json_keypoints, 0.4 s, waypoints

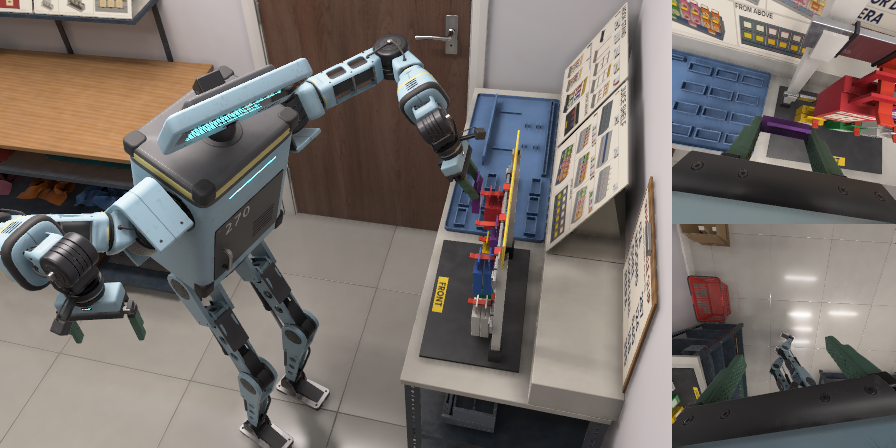R 220 -508 435, 0 -1 -100, -82 -57 1, 110. L 527 389 237, 49 16 -86, 32 -95 1, 58. Base. Camera 1097 -832 1448, -47 54 -70, 81 58 -10
{"right": {"points": [219.9, -506.7, 554.8, 272.8, -470.6, 434.3, 166.2, -545.0, 435.3]}, "left": {"points": [468.3, 369.4, 339.9, 540.0, 351.8, 237.6, 514.7, 426.0, 237.1]}, "base": [0.0, 0.0, 0.000]}

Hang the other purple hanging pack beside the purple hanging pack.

{"right": {"points": [220.2, -507.1, 554.6, 273.1, -470.8, 434.2, 166.5, -545.2, 435.1]}, "left": {"points": [489.2, 210.1, 382.2, 559.5, 195.6, 278.9, 533.9, 266.1, 278.9]}}
